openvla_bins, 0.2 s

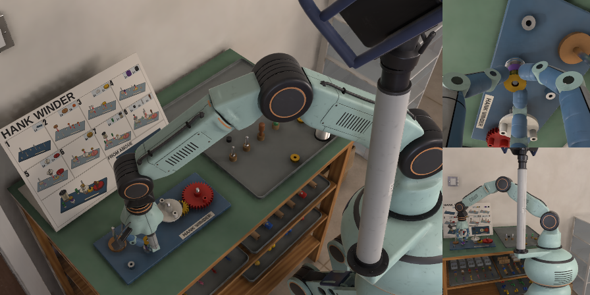R -179 223 1248, 0 65 76, -53 -64 55, 19, tips 0 -17 146, 15 3 145, -14 14 146. Base. Camera 1162, 0 -65 -76

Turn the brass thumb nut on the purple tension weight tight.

128 127 127 128 128 128 41 128 119 131 138 130 131 120 136 131 128 128 128
